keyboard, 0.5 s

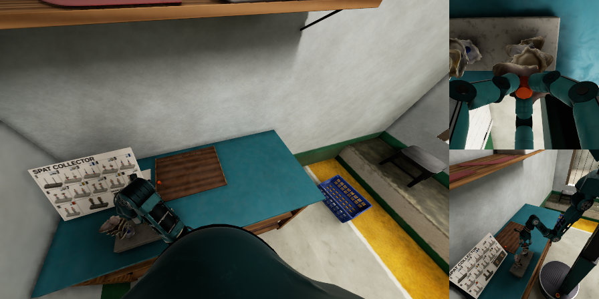R -317 610 192, -6 100 2, 97 7 -24, 13, tips 0 -14 152, 12 7 152, -14 8 152. Base. Camera 828, 0 77 64, 100 0 0

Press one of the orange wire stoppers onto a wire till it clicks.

> d1 f1 z7 thumb 0 -6 1 index 7 4 2 middle -7 4 2
